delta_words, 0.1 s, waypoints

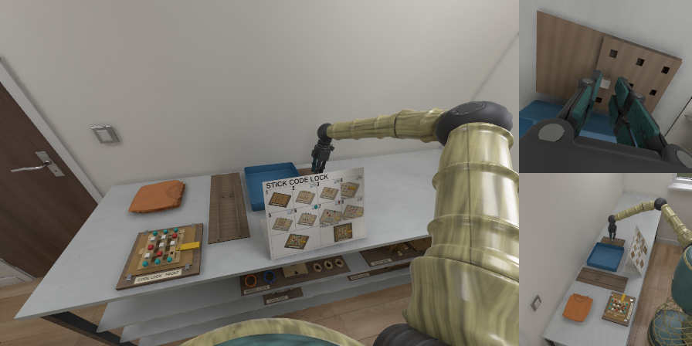R 329 577 803, 0 100 0, 18 0 -98, 22. Base. Camera 1500, 0 60 80, 100 0 0

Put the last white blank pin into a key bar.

R left 1 down 4 away 1 tipaway 0 B500500500
